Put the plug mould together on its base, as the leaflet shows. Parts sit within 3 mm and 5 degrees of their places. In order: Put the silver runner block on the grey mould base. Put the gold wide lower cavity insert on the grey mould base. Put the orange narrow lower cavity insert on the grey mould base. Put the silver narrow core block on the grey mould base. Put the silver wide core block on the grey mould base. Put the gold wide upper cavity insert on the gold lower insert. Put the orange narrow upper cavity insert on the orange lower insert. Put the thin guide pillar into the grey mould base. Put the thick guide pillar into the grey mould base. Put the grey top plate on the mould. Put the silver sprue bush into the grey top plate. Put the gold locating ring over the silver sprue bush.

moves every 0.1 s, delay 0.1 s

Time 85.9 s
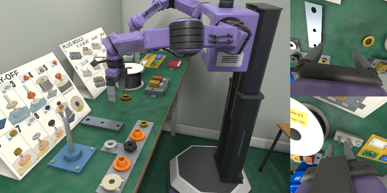C528 R486615573500600499480501598034e540533633 L469614466501600500530499595094e527538410

hold
hold
hold
R500503501
R500507502
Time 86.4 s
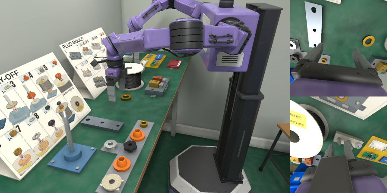C528 R485616573500600499480501598034e539534632 L469614466501600500530499595094e527538410

R501513502500499501500
R501516501
R501516500
R501513500
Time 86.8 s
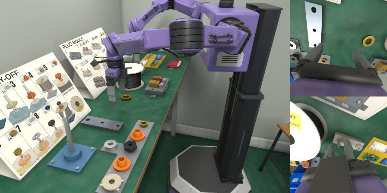C528 R485620574499600500479500598034e539535632 L469614466501600500530499595094e527538410

hold
hold
R500501500
R500500500500500500466
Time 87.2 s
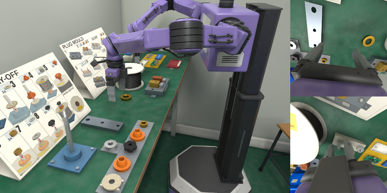C528 R486623574499600500479500598034e538536632 L469614466501600500530499595094e527538410

hold
hold
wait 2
R500496500
R500491500
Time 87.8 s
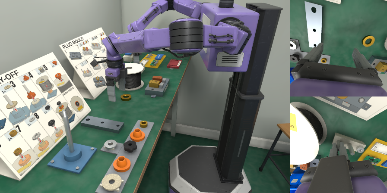C528 R485623574499600500479500598011e538536632 L469614466501600500530499595094e527538410

R500483500e504496503
R500477500
R501473499
R501472499
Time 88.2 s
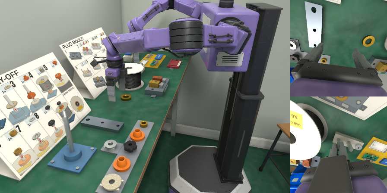C528 R485617574499600499479500598011e539535633 L469614466501600500530499595094e527538410

R501476499
R501482500
hold
R500496501
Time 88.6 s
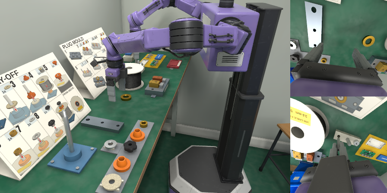C528 R486610574499600500479500598011e541531633 L469614466501600500530499595094e527538410

hold
hold
hold
R503494497
R509488493
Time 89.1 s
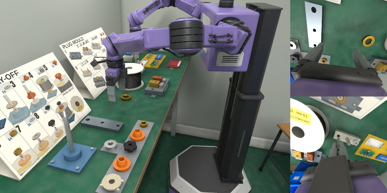C528 R486609574499600500479500598011e541531633 L469614466501600500530499595094e527538410

R521485482e503492500
R533486469e500490496
R541490456
R543494448
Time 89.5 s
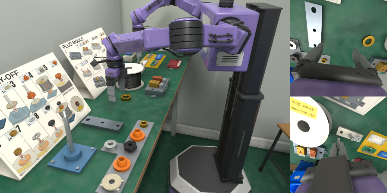C528 R491605569499600499479500598011e542528633 L469614466501600500530499595094e527537410

R540498442499500499500e480483470
R534501437e475485461
R527501433e471488452
R521502431e470490444
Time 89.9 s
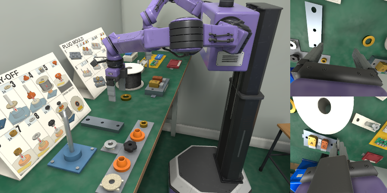C528 R504604550499600500479500598011e536522624 L469614466501600500530500595094e527537410

R514503428e471493438
R508507428e474499435
R502515434499501500500e477507438
R498521444e481514445
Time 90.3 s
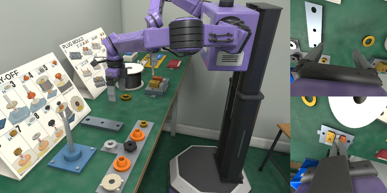C528 R510605527500600500479500598011e526519604 L469614466501600500530500595094e527537410

R497524462e486516461
R497523479
R498515492
R499508498
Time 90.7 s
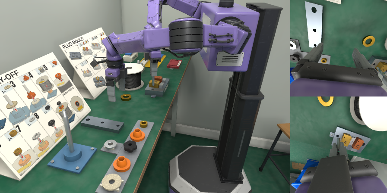C528 R509612512500600500480500598011e521524588 L469614466501600500530499595094e527537410

hold
hold
hold
R498502500
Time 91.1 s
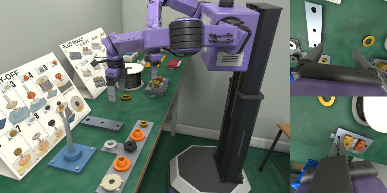C528 R509615511499600499480501598011e520525588 L469614466501600500530499595094e527537410

R497504501
R497506501
R498507501
R499508501
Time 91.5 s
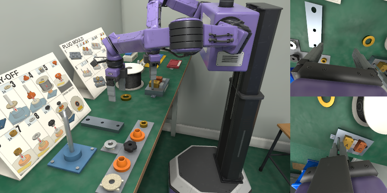C528 R508616512500600499480501598011e520526588 L469614466501600500530499595094e527537410

R499510501
R500512501
R498515501
R498514501e497509498
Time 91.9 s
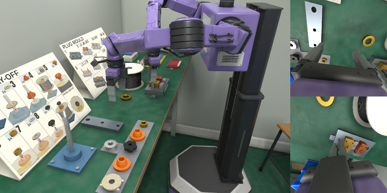C528 R508619512500600499480501598011e519527587 L469614466501600500530499595094e527537410

R498510500e497508499
R498506501
hold
hold
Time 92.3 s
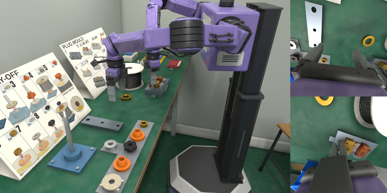C528 R508622512500600499480501598011e518530587 L469614466501600500530499595094e527537410

hold
R498502501501500500514
R498502501501500500509
R499502500
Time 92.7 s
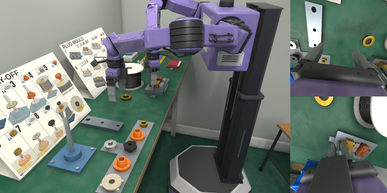C528 R508623512500600499480501598023e518530587 L469614466501600500530499595094e527537410

R500500500500500501500
R501498500
R500493500
R499486500
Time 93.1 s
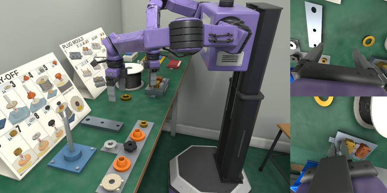C528 R508623512499600499480501598020e518530586 L469614466501600500530499595094e527537410

R499478501
R499473505500499500518e506487510
R497472517500497500500e507488522
R494476532500495500500e509492535
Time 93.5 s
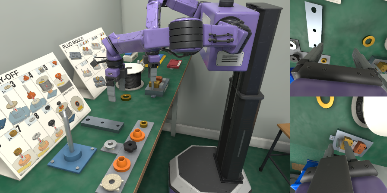C528 R508616513499600499479501598038e520526588 L469614466501600500530499595094e527537410

R487483548500492500500e512496547
R484490559501489500500e515502554
R482496565501487500500e518507558
R483498567501486500500e521510558
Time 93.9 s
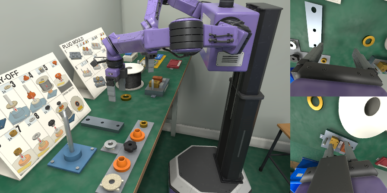C528 R504610528499600499470501595038e524524602 L469614466501600500530499595094e527538410

R483501568501485500500e524513556
R482501568501484500500e527515552
R481501568501483500500e529516548
R481501567501484500500e531517543
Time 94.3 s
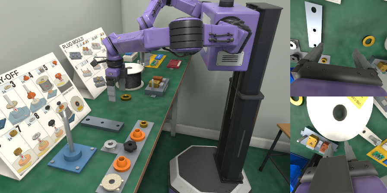C528 R498610551499600499453501589038e532528621 L469614466501600500530499595094e527537410

R481502567501485500500e531517538
R482504566501486500500e530517533
R483508561501489500500e527517527
R486513553501491500500e521516520
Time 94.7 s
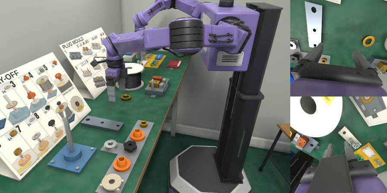C528 R492610573499600499439500579038e542534635 L469614466501600500530499595094e527537410

R490517536501494500500e512514512
R494517520
R498513507
hold
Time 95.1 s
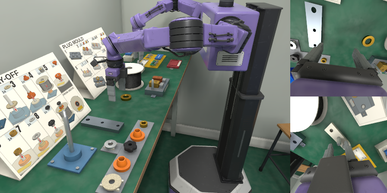C528 R489615585499600499433500575038e548539641 L469614466501600500530499595094e527537410

hold
hold
R500503500
R500507500500500499500
R500512500
